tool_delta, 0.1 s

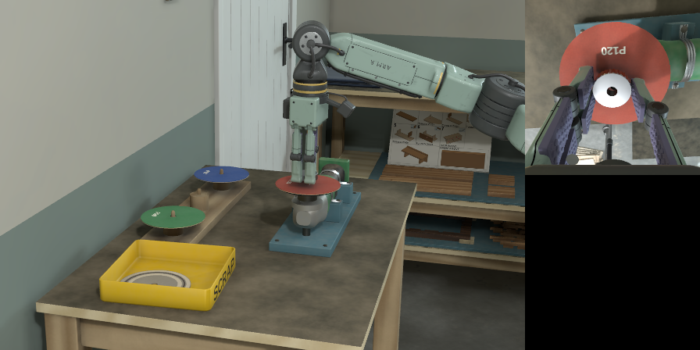R 89 454 1532, 0 100 1, 34 -1 94, 38. Base. Camera 604, 0 29 96, 100 -1 0

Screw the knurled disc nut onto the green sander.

R503499506501499500491
